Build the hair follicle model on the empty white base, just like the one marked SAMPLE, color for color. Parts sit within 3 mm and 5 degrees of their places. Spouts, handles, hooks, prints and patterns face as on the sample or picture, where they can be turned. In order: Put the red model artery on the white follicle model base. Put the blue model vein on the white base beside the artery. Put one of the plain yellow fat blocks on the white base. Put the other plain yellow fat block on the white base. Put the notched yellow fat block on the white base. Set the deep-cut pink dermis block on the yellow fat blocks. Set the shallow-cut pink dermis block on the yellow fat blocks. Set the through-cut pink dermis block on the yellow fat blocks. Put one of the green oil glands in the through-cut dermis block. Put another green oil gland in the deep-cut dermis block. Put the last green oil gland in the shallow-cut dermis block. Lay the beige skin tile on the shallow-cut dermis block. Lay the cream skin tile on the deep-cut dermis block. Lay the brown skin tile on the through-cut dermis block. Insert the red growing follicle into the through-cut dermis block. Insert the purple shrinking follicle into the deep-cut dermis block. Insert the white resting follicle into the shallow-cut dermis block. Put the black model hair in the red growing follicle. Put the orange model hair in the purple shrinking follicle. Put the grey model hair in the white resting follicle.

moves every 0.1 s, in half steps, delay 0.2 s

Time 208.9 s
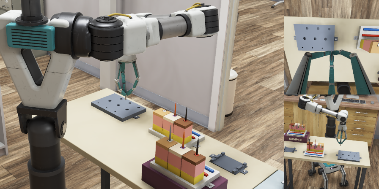C526 R496696664500600501528501404002t500492699i507504699m494504700e561602602

R625480409
R613490418
R595496429
R569504449
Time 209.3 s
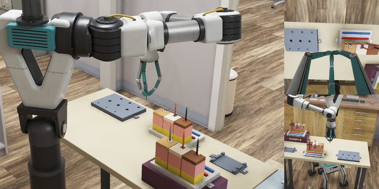C526 R518691649500600500528500404002t500492699i507504699m494504700e572602577

R544512465
R523518482
R508520491
R500516498i496497499
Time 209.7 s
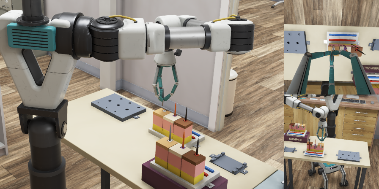C526 R529692641500600500528500404002t500492699i507504699m494504700e574603566

hold
hold
hold
hold
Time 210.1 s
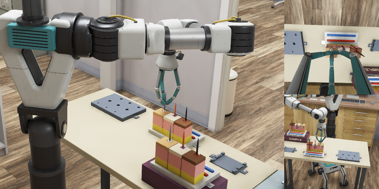C526 R531695640500600500528500404002t500492699i507503700m494504700e574603565

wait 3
R496498499498500498500
R494500501497500495500
R494502501
R496502501
R498504500
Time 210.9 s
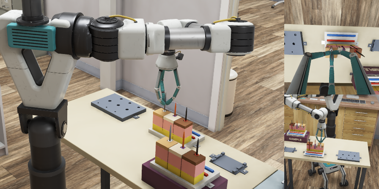C526 R531695640502600499528498404002t500492699i507503700m494504700e574603567

R498504498
R496508497
R496508497
R496506497
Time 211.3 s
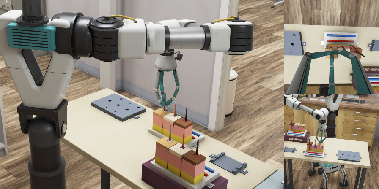C526 R531696640502600498528498404002t500492699i507503700m494504700e574604568

hold
hold
hold
R496502499i495498498m504497498
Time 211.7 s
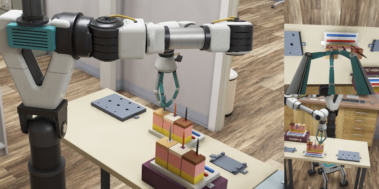C526 R531697640502600498528498404002t500492699i507503700m494504700e574604568

R498508500
R498512500
R498514500
R498512500e499496504
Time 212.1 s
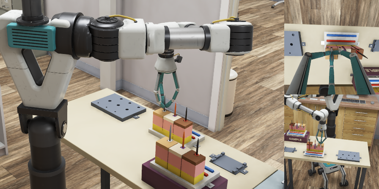C526 R531699640502600498528498404002t500492699i507504700m493504700e574604568

R496508499e500494502
R498504500e500494498
R496500497e498504498
hold
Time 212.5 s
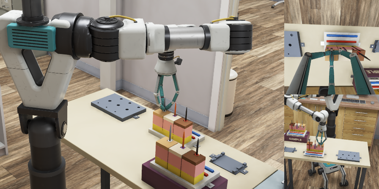C526 R531701640502600498528498404002t500492699i507504700m493504700e574604569

hold
hold
hold
R498496498t500502499i496498498m503498499
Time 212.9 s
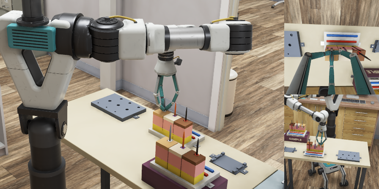C526 R530701640502600498528498404002t500492699i507504700m493504700e574604569

Rt500501500i499499500m501499500
Rt500499500i501500500m499500500
Rt500499500i501501500m499501500
Rt500498500i502501500m498501500
Rt500497500i502502500m498501500
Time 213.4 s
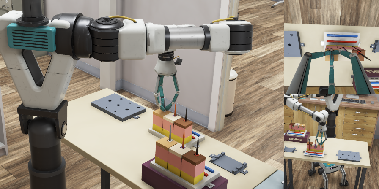C526 R531701640502600498528498404005t500491700i508504700m492504700e574604569

Rt500495500i505503500m496503500
hold
hold
hold
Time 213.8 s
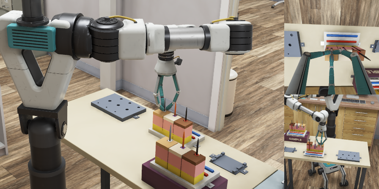C526 R531701640502600498528498404013t500487700i511506700m489506700e574604569

hold
hold
hold
R496488499
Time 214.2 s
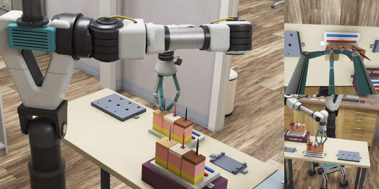C526 R531701640502600498528498404016t500486700i513507700m488508700e574604569

R496476499
R498454500
R498434498498500500500
R496416497
R495406493
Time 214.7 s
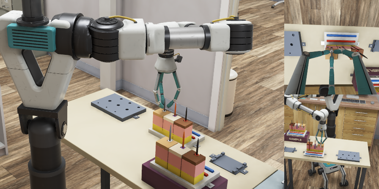C526 R531697640502600498528498404016t500486700i513507700m488508700e574603568

R487412482500500500500
R482424464502500500500t500498500i501501500m498501500
R470450446504500503500t500492500i506504500m493503500
R465472433504500503500t500487500i511506500m489506500
